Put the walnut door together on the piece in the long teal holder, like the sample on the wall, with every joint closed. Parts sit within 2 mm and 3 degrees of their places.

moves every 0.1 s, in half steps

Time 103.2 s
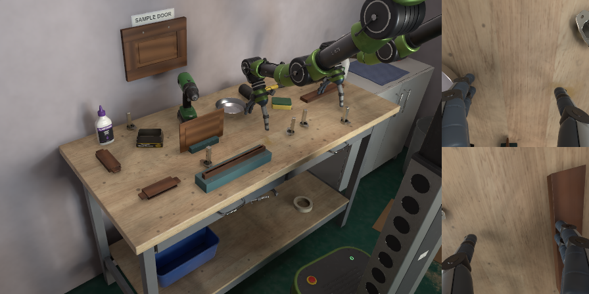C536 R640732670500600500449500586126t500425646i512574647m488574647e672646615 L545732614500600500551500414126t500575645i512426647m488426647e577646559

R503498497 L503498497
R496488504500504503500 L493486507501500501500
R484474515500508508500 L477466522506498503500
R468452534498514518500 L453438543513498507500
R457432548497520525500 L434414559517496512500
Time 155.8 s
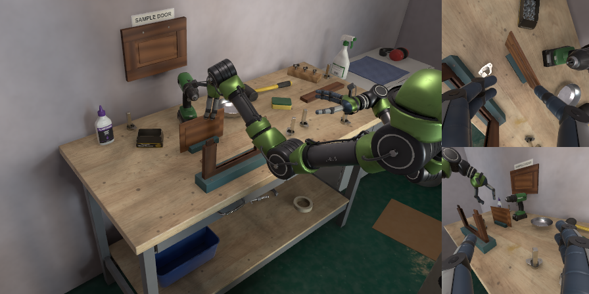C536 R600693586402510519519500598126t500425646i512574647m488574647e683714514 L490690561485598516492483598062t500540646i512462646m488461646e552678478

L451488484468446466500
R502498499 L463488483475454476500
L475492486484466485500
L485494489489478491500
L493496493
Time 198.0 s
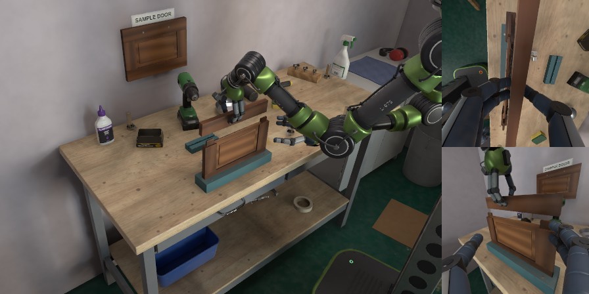C536 R554692533402501519519500598109t500436646i512563647m488563647e696682562 L510681535499600505437495578011t500515645i512487645m488487646e592669492

L490496519
hold
hold
hold
L503496501
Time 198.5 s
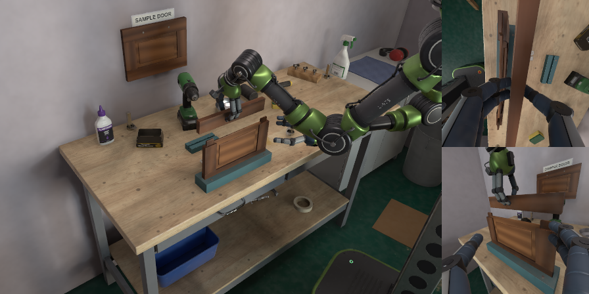C536 R554692533402501519519500598109t500436646i512563647m488563647e696682562 L508681537498600505437495578011t500515645i512487645m488487646e591668493

hold
hold
hold
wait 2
L504494500
hold
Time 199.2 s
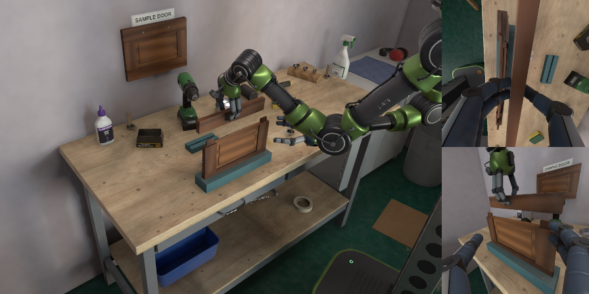C536 R554692533402501519519500598109t500436646i512563647m488563647e696682562 L508681537498600505437495578011t500515645i512487645m488487646e590668493

hold
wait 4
L508498493501502497500
L515500483502502495500
L522500474
L527502470t500470483i500524488
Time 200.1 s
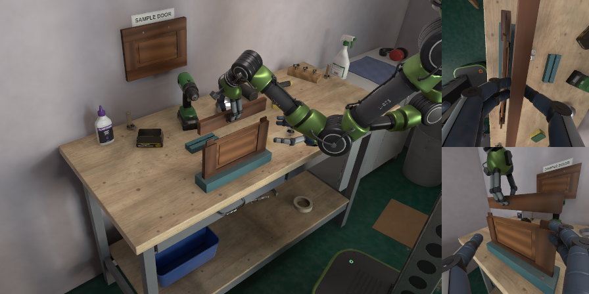C536 R554692533402501519519500598109t500436646i512563647m488563647e696682562 L509681535500600506438495578011t500515645i512487645m488487646e591668492

L528504472
L524506478
L514504486
L508506493
L504506499
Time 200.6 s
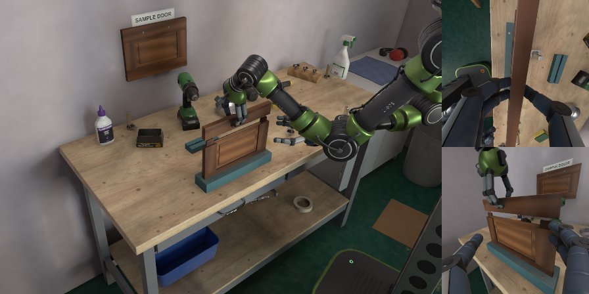C536 R554692533402501519519500598109t500436646i512563647m488563647e696682562 L513682531501600506438495578011t500515645i512487645m488487646e594671490

L504506500
hold
hold
hold
hold
L503500501
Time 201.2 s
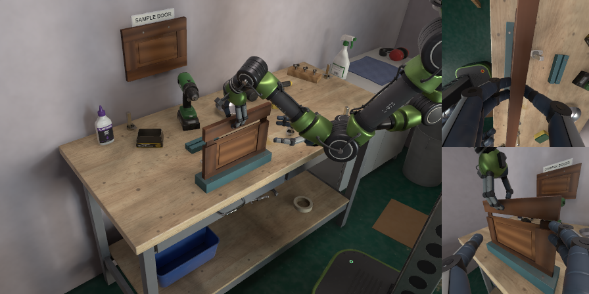C536 R554692533402501519519500598109t500436646i512563647m488563647e696682562 L513684531501600506438496578011t500515645i512487645m488487646e595671490

L503502501
L503504501
L504504500
L504504500
L504506500
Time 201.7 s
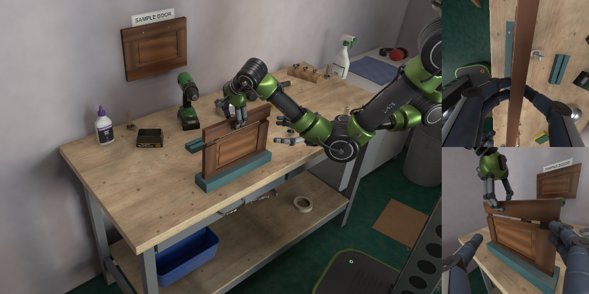C536 R554692533402501519519500598109t500436646i512563647m488563647e696682562 L513685531501600506438496578011t500515645i512487645m488487646e596671489

hold
hold
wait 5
L503498501
L503504501499498503500
L503508501
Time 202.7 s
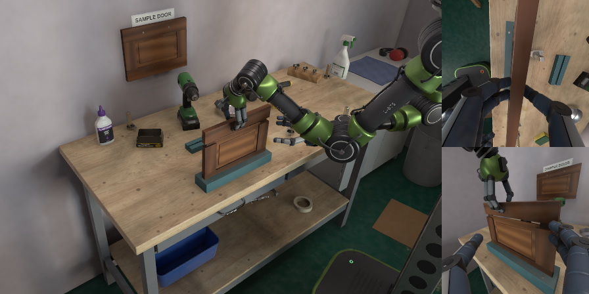C536 R554692533402501519519500598109t500436646i512563647m488563647e696682562 L513686531500600506438495578011t500515645i512487645m488487646e596672489

L504512500
L504510499500500500500
L504512499
L502510499
L503512501
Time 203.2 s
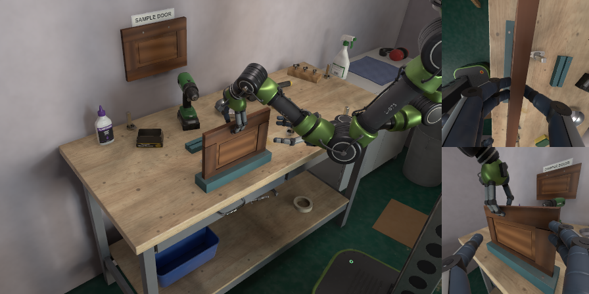C536 R554692533402501519519500598109t500436646i512563647m488563647e696682562 L513689531500600506437495578011t500515645i512487645m488487646e598672489

L503508501
L504506500
hold
hold
hold
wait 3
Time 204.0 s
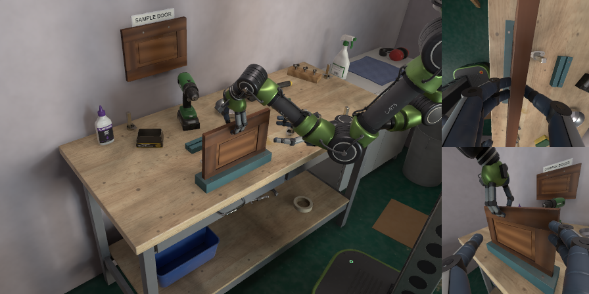C536 R554692533402501519519500598109t500436646i512563647m488563647e696682562 L513690531500600506437495578011t500515645i512487645m488487646e598673489

R527498519 L504502500t500484493i500513495m500514494
R552500540 L504500500t500500499i500501500m500501500
R572500558 Lt500501500i500499500m500499500
R575498561 L504498500t500502500i500497500m500497500
R565496550 L504496500t500502500i500496500m500496500
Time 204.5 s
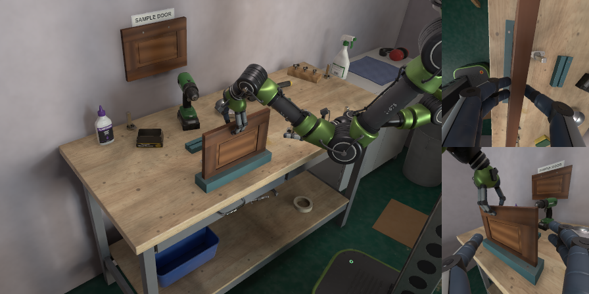C536 R564692541402501519519500598109t500436646i512563647m488563647e706682565 L513690531500600506437495578016t500518645i512485646m488485646e598673489

R549496537 L502490499t500507500i500492500m500491500
R528496521 L502478499t500512500i500488500m500488500
R514498509 L502464499t500510500i500490501
R505498502 L502436499i500493501m500494501
L502410499
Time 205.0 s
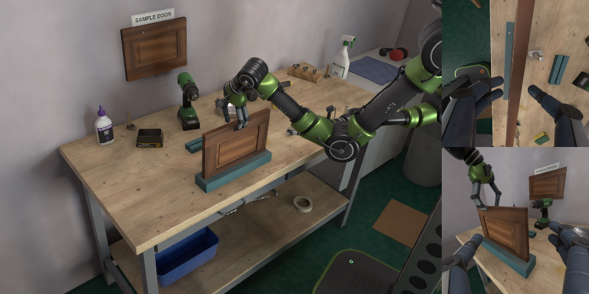C536 R570692546402501519519500598109t500436646i512563647m488563647e713682566 L513683531500600506437495578041t500530645i512472646m488472646e596671490

L502400499
L503402501
L503410501
L503416501
L504430499
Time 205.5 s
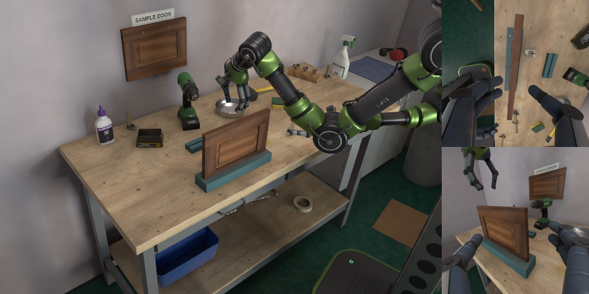C536 R570692546402501519519500598109t500436646i512563647m488563647e713682566 L513663531500600506437495578042t500530645i512471647m488471647e587666493

L504446499
L504468499
hold
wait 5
R503500501
hold
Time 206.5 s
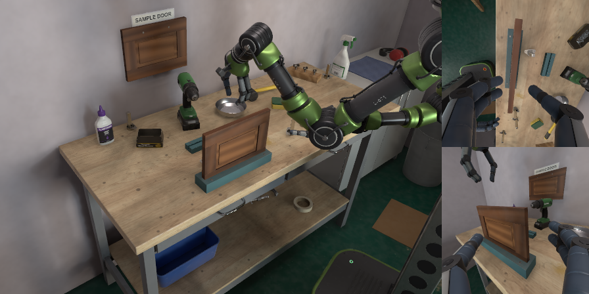C536 R570692546402501519519500598109t500436646i512563647m488563647e713682566 L513658531500600506437495578042t500530645i512471647m488471647e583663494

hold
L503500501
hold
R502500499
hold
hold
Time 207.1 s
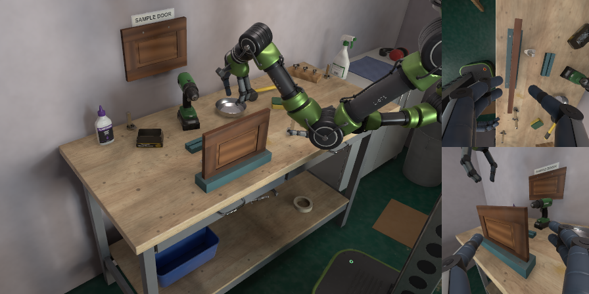C536 R570692546402501519519500598109t500436646i512563647m488563647e713682566 L513658531500600506437495578042t500530645i512471647m488471647e583663494

hold
hold
hold
hold
hold
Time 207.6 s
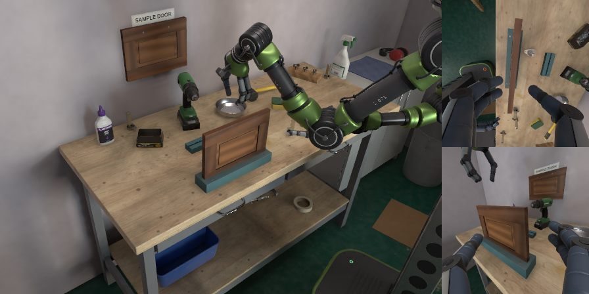C536 R570693546402501519519500598109t500436646i512563647m488563647e713682566 L513658531500600506437495578042t500530645i512471647m488471647e583663494

done
